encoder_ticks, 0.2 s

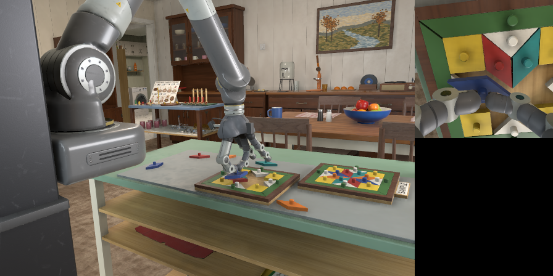R joints -3 32 -13 122 5 31 -24, 502 -77 65, 1 -2 -100, 100 -7 1, 4, tips 0 -16 158, 30 126 156, 0 12 160, -30 127 155. Torso joints 739. Base. Camera -268 -619 357, 75 64 -19, 64 -77 -4
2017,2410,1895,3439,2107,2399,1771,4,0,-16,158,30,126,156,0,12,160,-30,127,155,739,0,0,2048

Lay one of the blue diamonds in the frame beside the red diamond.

2022,2425,1901,3439,2116,2380,1773,0,0,-11,156,30,128,154,0,4,156,-30,126,156,739,0,0,2048
